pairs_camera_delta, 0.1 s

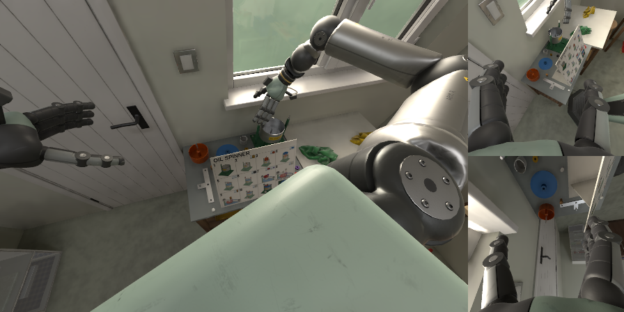R 103 -208 666, -50 44 75, 4 87 -49, 126, tips 0 -75 145, 23 74 147, 0 74 147, -23 74 147. L -292 -43 337, 53 -19 83, 65 71 -26, 126, tips 0 76 145, 23 -74 147, 0 -74 147, -23 -74 147. Base. Camera 845, 0 -55 -84

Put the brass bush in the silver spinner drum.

R: position x=-11 y=-1 z=+15 rotation rx=-9.1 ry=+10.6 rz=+9.2 | L: position x=+0 y=+1 z=+0 rotation rx=+0.0 ry=+0.0 rz=+0.0 | base forward=+0 left=+0 turn_left=+0.0
